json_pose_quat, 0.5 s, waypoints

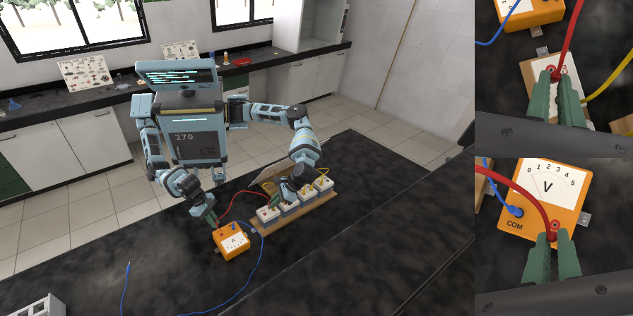R 572 121 116, 26 42 -87, 86 -51 1, 10. L 517 366 157, 2 -57 -82, -100 -2 -1, 10. Base. Camera 1177 217 956, -78 1 -63, 4 100 -3
{"right": {"position": [0.572, 0.121, 0.116], "rotation": [0.124, -0.841, -0.477, -0.225], "gripper": 0.010}, "left": {"position": [0.517, 0.366, 0.157], "rotation": [0.205, 0.679, -0.670, 0.217], "gripper": 0.010}, "base": [0.000, 0.000, 0.000]}

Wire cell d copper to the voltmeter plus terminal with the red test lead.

{"right": {"position": [0.582, 0.138, 0.095], "rotation": [0.131, -0.840, -0.475, -0.227], "gripper": 0.000}, "left": {"position": [0.518, 0.350, 0.139], "rotation": [0.223, 0.676, -0.665, 0.226], "gripper": 0.000}}
